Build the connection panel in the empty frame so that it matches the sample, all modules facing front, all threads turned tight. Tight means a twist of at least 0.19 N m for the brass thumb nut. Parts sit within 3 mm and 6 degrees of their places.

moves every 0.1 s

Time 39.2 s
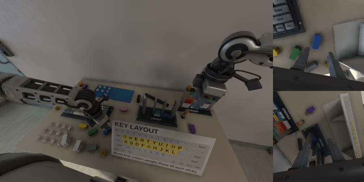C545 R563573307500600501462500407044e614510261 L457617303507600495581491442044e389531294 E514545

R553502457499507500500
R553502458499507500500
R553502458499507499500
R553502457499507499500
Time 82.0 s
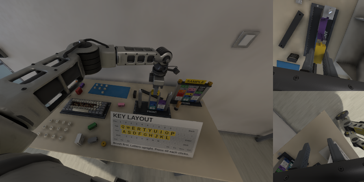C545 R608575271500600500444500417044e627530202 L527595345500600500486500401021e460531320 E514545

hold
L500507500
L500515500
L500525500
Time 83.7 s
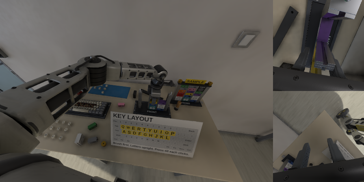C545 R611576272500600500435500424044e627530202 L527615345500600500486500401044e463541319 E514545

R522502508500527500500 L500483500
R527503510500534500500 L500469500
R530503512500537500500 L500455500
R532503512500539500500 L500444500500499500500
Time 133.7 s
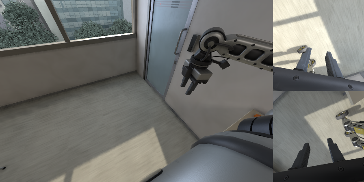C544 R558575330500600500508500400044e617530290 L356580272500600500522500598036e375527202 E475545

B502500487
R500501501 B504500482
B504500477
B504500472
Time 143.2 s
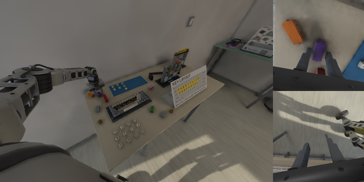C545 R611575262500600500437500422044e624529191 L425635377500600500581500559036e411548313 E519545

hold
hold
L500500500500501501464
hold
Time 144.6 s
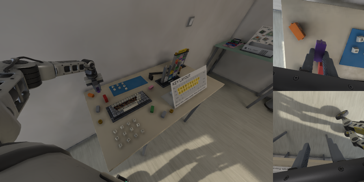C545 R611575262500600500437500422044e624530191 L427620376500600501591500542021e407541312 E519545

L538459488499532500500
L550468485499533500500
L557476484500531500500
L560481482500530500500
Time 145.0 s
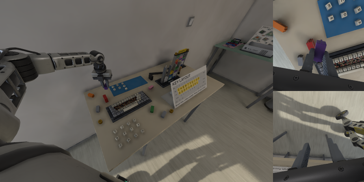C545 R611575262500600500437500422044e624529191 L446608371500600501600500501021e406535313 E519545

L560482482500530500500
L560482482499529500500
L560482483499529500500
L560483482500529500500e533492516
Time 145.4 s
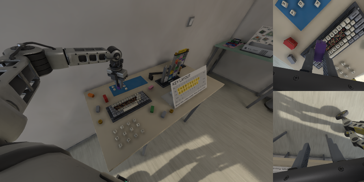C545 R611575262500600500437500422044e624529191 L475599362499600500588501452021e416533319 E519545

L561483482500529499500
L560483482500529499500
L560483483500529500500
L560483482500529500500
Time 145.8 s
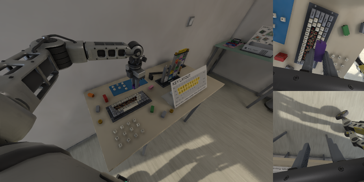C545 R611575262500600500437500423044e624529192 L501591354500600501559501419021e433529324 E519545

L560482482500529500500
L560482482500529500500
L559483483500529499500
L554484484500526499500
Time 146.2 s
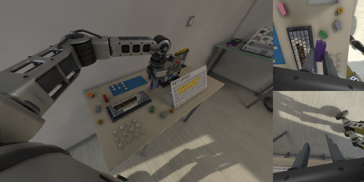C545 R611575262500600500437500422044e624529192 L527584347500600500520500402021e455526326 E519545

L546487486500522500500
L533490490500517500500
L521494494500511499500
L510497498500505499500
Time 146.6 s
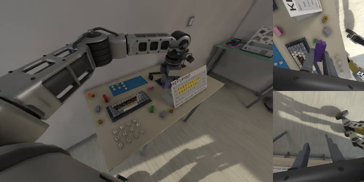C545 R611575262500600500437500422044e624529192 L539580343501600500498500400021e469525323 E519545

hold
hold
hold
B497500495
B487500482
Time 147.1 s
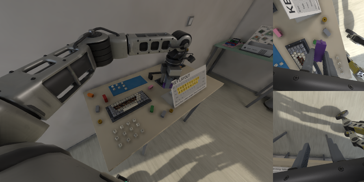C545 R611575262500600500437500422044e624529191 L540580343501600500498500400021e470525322 E519545

B474501465
R500499496 L501498496 B462502449
B456502440
B455502439
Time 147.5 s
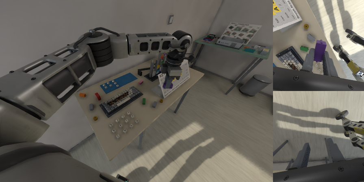C545 R611575262500600500437500423044e625530197 L540580343501600500498500400021e469525325 E519545

R500500500 L500500501 B460502446
B469502458
B482501475
R500501503 B495500490
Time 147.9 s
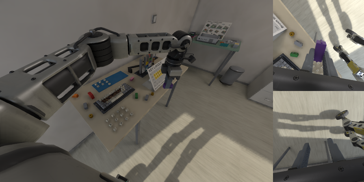C544 R611575262500600501437500422044e624530192 L540579343501600501498501400021e470525323 E519545

R500501504 L499502503 B502500494
B504500488
B503500478
B503500469
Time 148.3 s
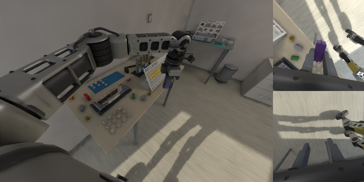C545 R611575262500600500437500423044e625529193 L540580343501600500498500400021e469525322 E519545

R501500499 B504500461
L501500500 B505499454
B505499447
B506500441
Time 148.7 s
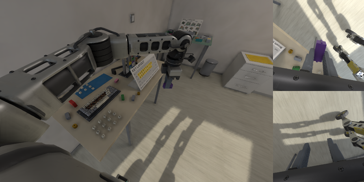C545 R611575262500600500437500422044e625529194 L540580343501600500498500400021e468525322 E519545

R500500499 B507500436
L500500500 B508500431
B508499426
B508499422
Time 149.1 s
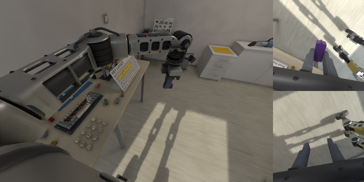C545 R611575261500600500437500422044e624530191 L540580343501600500498500400021e470525322 E519545

B509499420
R500500499 L500500500 B509500418
B509500417
B509499417
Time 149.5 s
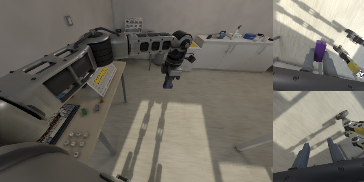C545 R611575261500600500437500422044e624530191 L540580343501600500498500400021e471525322 E519545

B509499417
B509499418
B509499420
B509499423
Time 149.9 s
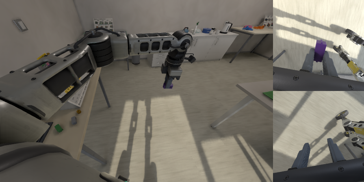C545 R611575261500600500437500422044e625530194 L540580343501600500498500400021e467525321 E519545

B508500427
B507500431
B507500436
B507500442
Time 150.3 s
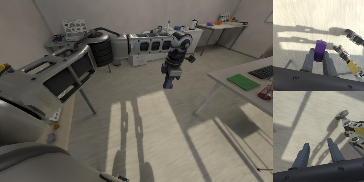C545 R611575261500600500437500422044e624530193 L540580343500600500498500400021e468525322 E519545

R500500501 B506500449
B505499455
B504499462
L499500500 B503500470
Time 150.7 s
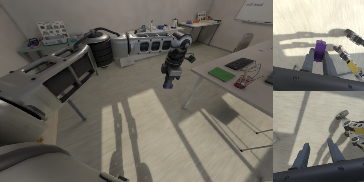C545 R611575262500600500437500422044e624530192 L540580343500600500498500400021e469525322 E519545

R500500501 B502500478
R499500501 B502500486
R499500501 B501500494
L500500501
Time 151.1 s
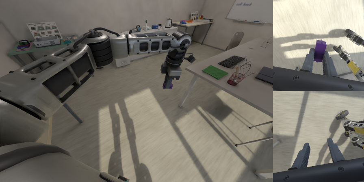C545 R611575262500600500437500423044e624529191 L540580343501600500498500400021e470525323 E519545

hold
hold
hold
hold
B501500502
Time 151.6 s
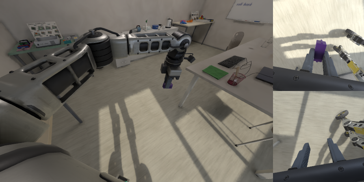C545 R611575262500600500437500423044e624529192 L540580343501600500498500400021e470525323 E519545

B504500507
B507500512
B511500518
B514500523
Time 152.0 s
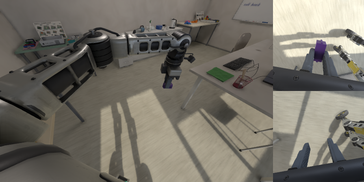C545 R611575262500600500437500422044e624529192 L540580343501600500498500400021e470525323 E519545

R500500501 B517501528
L499500501 B519501533
B522501538
B525501542
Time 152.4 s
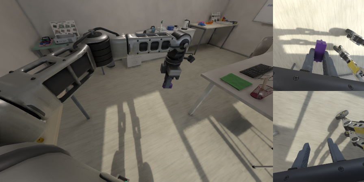C545 R611575262500600500437500423044e623529189 L540580343501600500498500400021e471525322 E519545

B528501547
B530501552
R499500501 B532502556
B535502560
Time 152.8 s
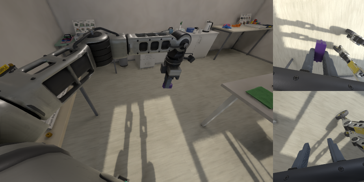C545 R611575262500600500437500423044e623529187 L540580343501600500498500400021e471525322 E519545

B537502563
B539502567
L499500500 B541503570
B543503574
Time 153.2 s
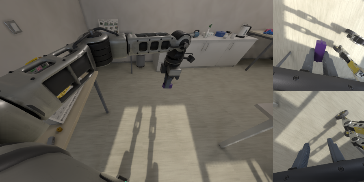C545 R610575262500600500437500422044e623529186 L539580343501600500498500400021e472525321 E519545

B545503576
R500500501 B546503579
B547504581
B548504582
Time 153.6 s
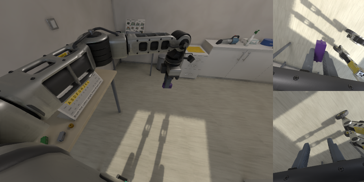C545 R611575262500600500437500422044e622529186 L539580343501600500498500400021e472525321 E519545

B549504584
B550504585
B550504586
B550504587
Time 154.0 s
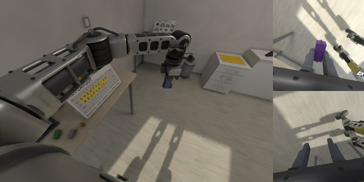C545 R611575262500600500437500422044e622529185 L539580343501600500498500400021e472525321 E519545

B550504587
B551504587
B551504586
B550504585
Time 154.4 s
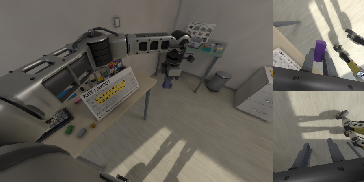C545 R610575262500600500437500422044e622529185 L539580343501600500498500400021e472525321 E519545

B549504584
L499500500 B548504583
B547503582
B546503580
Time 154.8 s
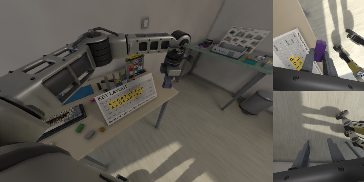C545 R611575262500600500437500422044e622529186 L539580343501600500498500400021e472525321 E519545

B545503577
B544503574
B542503571
B540503568
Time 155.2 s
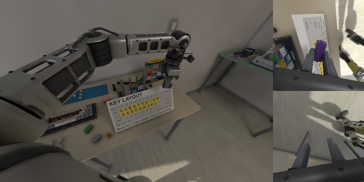C545 R611575262500600500437500422044e623529187 L539580343501600500498500400021e471525321 E519545

B537502565
B535502561
L501500499 B533501557
R500500499 B531501553
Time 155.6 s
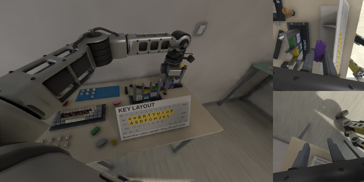C545 R611575262500600500437500422044e624529192 L539580343501600500498500400021e470525323 E519545

B529501549
B526501544
B523501539
B520501534
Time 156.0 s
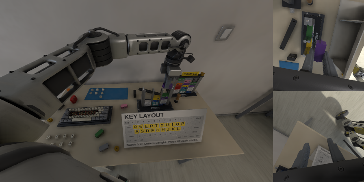C545 R611575262500600500437500422044e623529189 L539580343501600500498500400021e471525322 E519545

B517501529
B514500524
R500500499 B511500519
L501499499 B508500514
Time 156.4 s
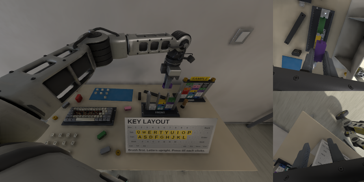C545 R611575262500600500437500423044e624529191 L539580343501600500498500400021e470525322 E519545

B505500509
R500499499
hold
hold
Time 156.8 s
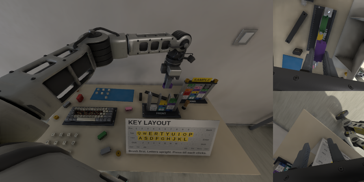C545 R611575262500600500437500422044e624529192 L540580343501600500498500400021e470525323 E519545

hold
hold
L501505499
L502511498
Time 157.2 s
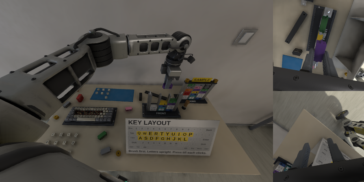C545 R611575262500600500437500422044e624529192 L540581343501600500498500400021e470525323 E519545

L502520497
L502524497500500501500
L502521498
L501515500
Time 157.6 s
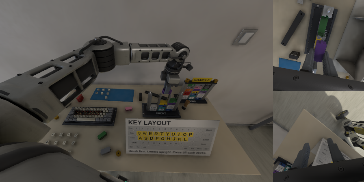C545 R611575262500600500437500423044e624529192 L541590342500600500498500400021e472529322 E519545

L499508501
hold
hold
hold
L500503499
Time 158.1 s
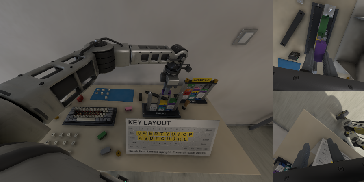C545 R611575262500600500437500422044e624529192 L541591342500600500498500400021e471531322 E519545

L500506499499500500500
L500507499
L500506500
L500505500
